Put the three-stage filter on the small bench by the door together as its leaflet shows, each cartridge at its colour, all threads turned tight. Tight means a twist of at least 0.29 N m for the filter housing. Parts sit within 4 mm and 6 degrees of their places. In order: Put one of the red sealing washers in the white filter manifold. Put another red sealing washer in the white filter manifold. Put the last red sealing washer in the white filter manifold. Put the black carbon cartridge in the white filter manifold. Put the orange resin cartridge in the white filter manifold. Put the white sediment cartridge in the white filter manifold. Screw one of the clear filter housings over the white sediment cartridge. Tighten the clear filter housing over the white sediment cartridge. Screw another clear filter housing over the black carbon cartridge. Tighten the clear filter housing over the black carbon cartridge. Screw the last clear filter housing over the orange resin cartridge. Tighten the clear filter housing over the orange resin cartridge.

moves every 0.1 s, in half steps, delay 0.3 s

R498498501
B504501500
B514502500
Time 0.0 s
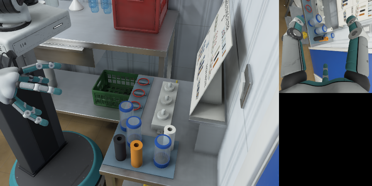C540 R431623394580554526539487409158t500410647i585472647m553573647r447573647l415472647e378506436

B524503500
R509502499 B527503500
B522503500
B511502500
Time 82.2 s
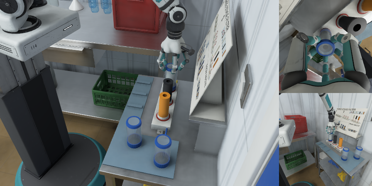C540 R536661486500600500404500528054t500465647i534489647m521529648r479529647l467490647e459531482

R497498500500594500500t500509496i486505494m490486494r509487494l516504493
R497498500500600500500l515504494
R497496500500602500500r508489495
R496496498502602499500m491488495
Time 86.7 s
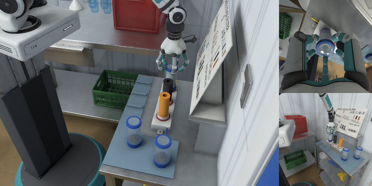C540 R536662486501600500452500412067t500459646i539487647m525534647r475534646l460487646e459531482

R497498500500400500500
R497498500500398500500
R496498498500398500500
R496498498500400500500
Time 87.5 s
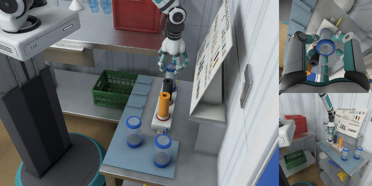C540 R536661486500600500591500459067t500459646i539487647m525534647r476534647l460487647e459532482

R497498500499400498500
R497498500499398498500
R497498500500398500500
R497498500500400500500
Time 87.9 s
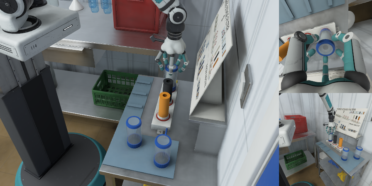C540 R536661486500600500594500534067t500459646i539487647m525534647r476534647l460487647e459531482

R497498500500400500500
R497496500500400500500
R497496500500400500500
R496498498499400498500
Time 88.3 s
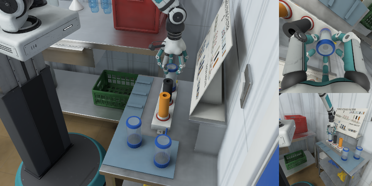C540 R536662486500600500544500590067t500459646i539487647m525534647r476534647l460487647e459532482

R496498498499400498500
R497498500500398500500
R497498500500398500500
R497498500500400500500
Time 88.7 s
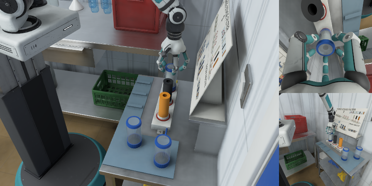C540 R536661486500600500469500595067t500459646i539487647m525534647r476534647l460487647e459531482

R497496500500400500500
R497496500500406500500
R497498500500442500500
hold
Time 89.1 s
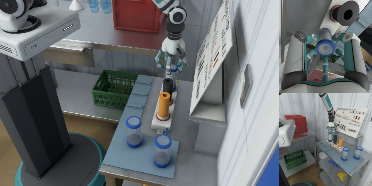C540 R536661486500600500416500554067t500459646i539487647m525534647r476534647l460487647e459532482

hold
hold
Rt500503500i497501500m498497500r502497500l503501500
R497496500500504497500t500507500i494502500m496494500r504494500l507502500
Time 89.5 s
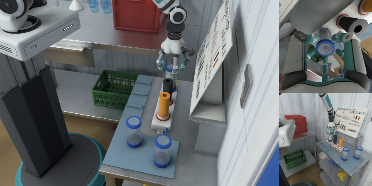C540 R536662486500600500402500522067t500459646i539487647m525534647r476534647l460487647e459532482

R497498500499510498500t500510500i490503500m494491500r506492500l510503500
R496498498500518500500t500502500i497501499m498497499r502497499l503501499
R496498498501538502500t500504498i493502497m495493497r505494497l507503497
R496498498500558500500t500508496i489504495m492490494r507490495l512504495
R497498500500578500500t500510496i488505495m491489495r508488495l514504495
